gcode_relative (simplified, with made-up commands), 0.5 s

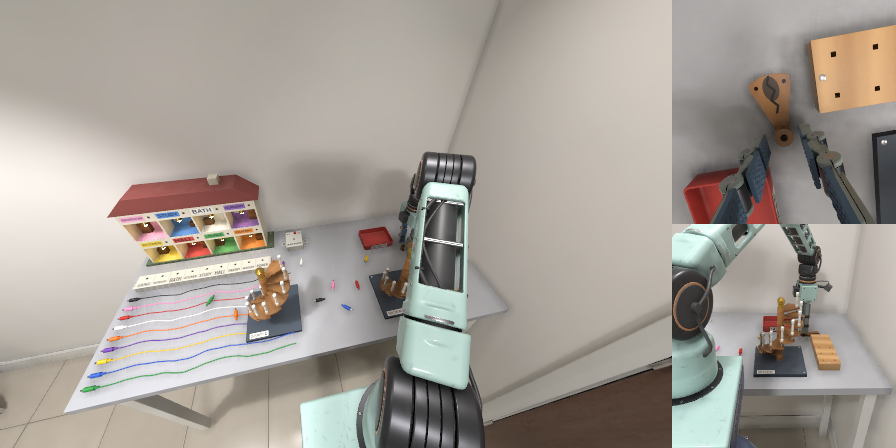R 579 -299 45, 0 0 -100, -100 -10 0, 36. Base. Camera 2 118 729, 73 -15 -67, -21 -98 0

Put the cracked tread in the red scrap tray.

G91 G1 X-0.1 Y-0.1 Z-11.1
